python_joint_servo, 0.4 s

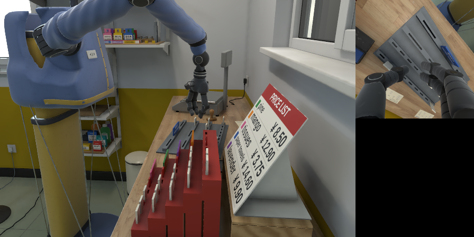R joints 112 23 -120 109 -61 16 37, 702 -46 175, -5 5 -100, -73 68 7, 26, tips 0 -25 176, 15 23 178, -15 23 177. Torso joints 832. Base. Camera 950 -1421 586, -23 92 -30, 97 24 -1
arm.servo_j([1.958, 0.402, -2.101, 1.901, -1.070, 0.274, 0.640])
arm.gripper.move(0.026)
arm.move_thumb(0.000, -0.025, 0.176)
arm.move_index(0.015, 0.023, 0.178)
arm.move_middle(-0.015, 0.023, 0.177)
torso.move(0.832)
base.move(0.000, 0.000, 0.000)

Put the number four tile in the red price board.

arm.servo_j([1.936, 0.261, -2.089, 1.864, -1.038, 0.282, 0.449])
arm.gripper.move(0.027)
arm.move_index(0.015, 0.024, 0.178)
